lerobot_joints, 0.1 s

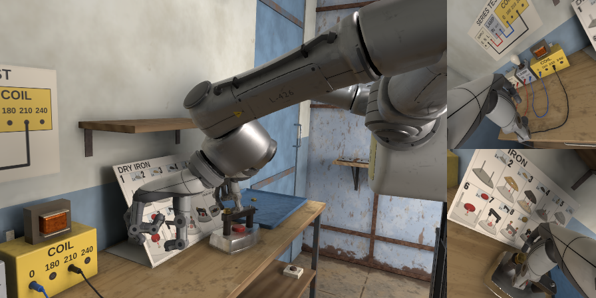R joints 105 16 -104 97 -112 78 -51, 524 70 121, 0 0 -100, 94 -35 0, 17, tips 16 28 122, 17 75 124, 7 48 70, -11 46 62. L joints 94 120 -112 121 -126 38 -123, 455 552 210, 13 11 -99, -94 -29 -16, 19, tips 16 -26 122, 17 -75 123, 6 -47 80, -11 -43 71. Torso joints 740. Base. Camera 138 998 448, 40 -91 -13, -91 -40 3
{"right_j1.pos": 105.0, "right_j2.pos": 16.2, "right_j3.pos": -103.9, "right_j4.pos": 97.5, "right_j5.pos": -111.7, "right_j6.pos": 77.8, "right_j7.pos": -51.0, "right_grip.pos": 16, "right_thumb_x.pos": 16.0, "right_thumb_y.pos": 28.3, "right_thumb_z.pos": 122.2, "right_index_x.pos": 17.2, "right_index_y.pos": 74.9, "right_index_z.pos": 123.7, "right_middle_x.pos": 7.0, "right_middle_y.pos": 47.9, "right_middle_z.pos": 69.7, "right_ring_x.pos": -10.7, "right_ring_y.pos": 45.7, "right_ring_z.pos": 61.9, "left_j1.pos": 94.1, "left_j2.pos": 120.4, "left_j3.pos": -111.9, "left_j4.pos": 121.0, "left_j5.pos": -125.8, "left_j6.pos": 37.8, "left_j7.pos": -123.0, "left_grip.pos": 18, "left_thumb_x.pos": 15.6, "left_thumb_y.pos": -26.0, "left_thumb_z.pos": 122.3, "left_index_x.pos": 17.4, "left_index_y.pos": -75.1, "left_index_z.pos": 123.5, "left_middle_x.pos": 6.5, "left_middle_y.pos": -47.0, "left_middle_z.pos": 79.9, "left_ring_x.pos": -10.5, "left_ring_y.pos": -43.3, "left_ring_z.pos": 70.8, "t1.pos": 739.6, "forward.pos": 0.0, "left.pos": 0.0, "turn_left.pos": 0.0}

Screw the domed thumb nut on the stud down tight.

{"right_j1.pos": 105.9, "right_j2.pos": 21.5, "right_j3.pos": -105.9, "right_j4.pos": 104.9, "right_j5.pos": -121.9, "right_j6.pos": 65.2, "right_j7.pos": -64.3, "right_grip.pos": 17, "right_thumb_x.pos": 16.2, "right_thumb_y.pos": 27.2, "right_thumb_z.pos": 122.2, "right_index_x.pos": 17.3, "right_index_y.pos": 73.4, "right_index_z.pos": 123.8, "right_middle_x.pos": 7.0, "right_middle_y.pos": 46.9, "right_middle_z.pos": 77.7, "right_ring_x.pos": -10.6, "right_ring_y.pos": 43.7, "right_ring_z.pos": 68.9, "left_j1.pos": 94.1, "left_j2.pos": 120.4, "left_j3.pos": -111.9, "left_j4.pos": 121.0, "left_j5.pos": -125.8, "left_j6.pos": 37.8, "left_j7.pos": -123.0, "left_grip.pos": 18, "left_thumb_x.pos": 15.1, "left_thumb_y.pos": -26.0, "left_thumb_z.pos": 122.3, "left_index_x.pos": 16.8, "left_index_y.pos": -74.9, "left_index_z.pos": 123.4, "left_middle_x.pos": 6.7, "left_middle_y.pos": -47.1, "left_middle_z.pos": 79.7, "left_ring_x.pos": -10.5, "left_ring_y.pos": -43.5, "left_ring_z.pos": 70.5, "t1.pos": 739.6, "forward.pos": -0.1, "left.pos": -0.2, "turn_left.pos": 0.0}
